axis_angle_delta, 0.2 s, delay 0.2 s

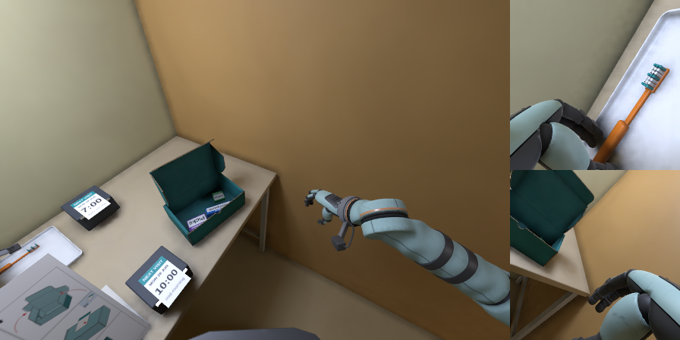R 418 -181 980, 22 9 -97, 89 38 24, 43, tips 12 11 104, 18 67 106, 3 67 106. L 339 765 818, -21 12 -97, -52 -85 0, 32, tips 13 -16 105, 18 -62 105, 3 -59 106. Base. Head -2 40. Camera 111 -3 1439, 72 -3 -69, -3 -100 0

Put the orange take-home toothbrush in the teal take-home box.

right position: 0.0 0.1 0.0; rotation: 0.78 0.63 -0.03 0.1; thumb: 0.0 0.0 0.1; index: 0.0 0.0 0.0; middle: 0.0 0.0 0.0
left position: 0.0 0.0 -0.2; rotation: -0.07 0.96 -0.27 0.1; gripper: 1.7; thumb: 0.0 -0.7 0.0; index: 0.0 0.6 0.0; middle: 0.0 1.0 0.0
base: 0.0 0.0 0.0
